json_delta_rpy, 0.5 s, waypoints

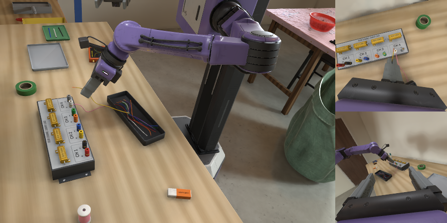R 445 -47 225, 32 94 -7, 93 -33 -15, 94. L 563 347 108, 52 -2 -85, -24 -96 -12, 1. Camera 605 1040 630, -32 -71 -63, -95 28 16

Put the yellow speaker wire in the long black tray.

{"right": {"position": {"x": 0.0, "y": 0.0, "z": 0.1}}, "left": {"position": {"x": -78.2, "y": -17.8, "z": -11.3}, "rotation": {"roll": 10.7, "pitch": 3.1, "yaw": -37.0}, "grip": 0.03}}
